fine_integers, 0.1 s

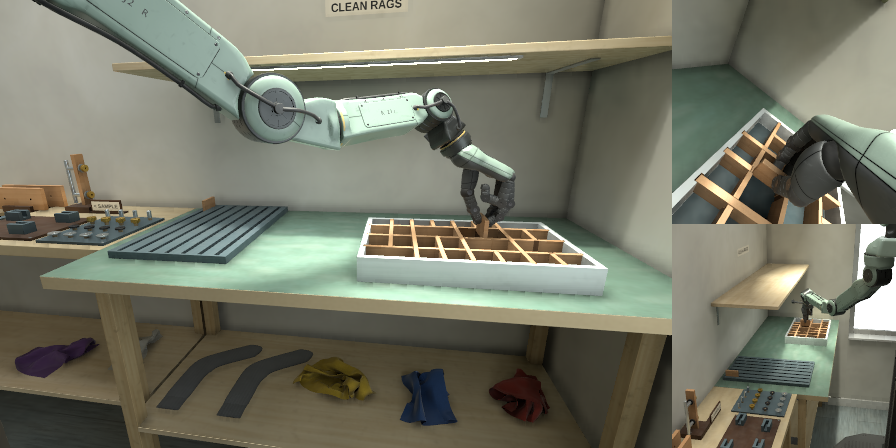R 533 -643 91, 0 -4 -100, 4 -100 4, 4, tips 20 42 148, 30 65 150, 9 65 150, -13 46 71. Base. Camera -255 -464 295, 94 19 -28, 19 -98 -2
53288,-64317,9082,30969,679,60,391,1981,4189,14833,3008,6512,14974,879,6468,14988,-1327,4570,7069,0,0,0

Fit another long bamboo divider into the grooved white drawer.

53281,-64314,9125,30988,680,89,0,2139,5730,14338,2865,5751,14692,787,5739,14651,-1332,4584,7130,1,0,3
